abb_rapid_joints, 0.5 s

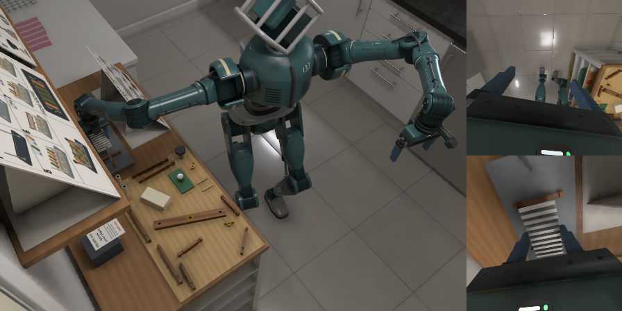R joints 117 78 90 72 76 67 20, -133 -702 80, 0 0 -100, -22 97 0, 59. L joints 129 26 -119 65 124 -97 32, 540 209 391, 0 0 -100, 0 -100 0, 110. Torso joints 406. Base. Camera 1032 -583 1403, -54 22 -81, 37 93 1
T_ROB_R: MoveAbsJ [116.5,77.9,90.1,72.5,76.4,67.2,19.5], vmax, fine, tool0;
T_ROB_R: g_MoveTo 59.0;
T_ROB_L: MoveAbsJ [128.6,26.4,-118.6,64.7,124.4,-97.0,31.7], vmax, fine, tool0;
T_ROB_L: g_MoveTo 110.0;
Set_torso [405.7];
Set_base [0.0,0.0,0.0];

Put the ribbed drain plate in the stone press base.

T_ROB_R: MoveAbsJ [117.2,78.9,92.5,71.7,75.1,64.1,19.9], vmax, fine, tool0;
T_ROB_R: g_MoveTo 49.0;
Set_base [-0.1,0.1,0.0];
